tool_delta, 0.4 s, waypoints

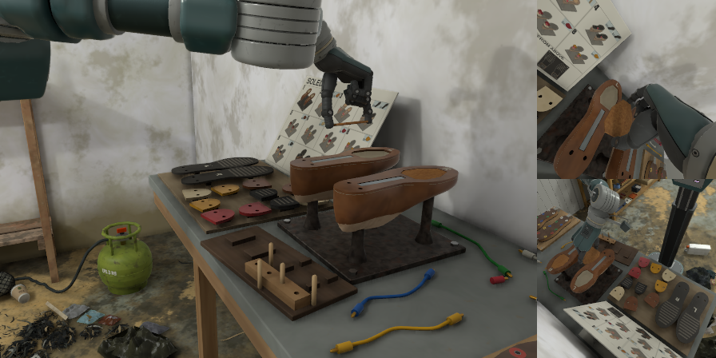R 157 175 883, 12 97 -21, 89 -1 45, 52, tips 15 1 124, 15 92 125, 6 44 68, -10 41 61, -21 40 54. Base. Camera 1226, 0 32 95, 100 0 0

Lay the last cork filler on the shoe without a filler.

R522568539499495500485t501506501i500493501m500500500r500500500l500500500 B500500500
